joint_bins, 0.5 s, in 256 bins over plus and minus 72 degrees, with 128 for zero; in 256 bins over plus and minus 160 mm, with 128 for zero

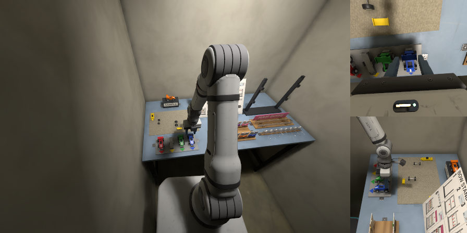R joints -2 31 127 0 22 -3, 471 12 873, -1 0 -100, 7 -100 0, 47. Torso joints 532. Base. Head -3 48. Camera 3 146 1563, 67 -3 -74, -5 -100 0

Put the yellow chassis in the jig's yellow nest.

112 137 107 128 140 143 44 128 128 128 128 128 128
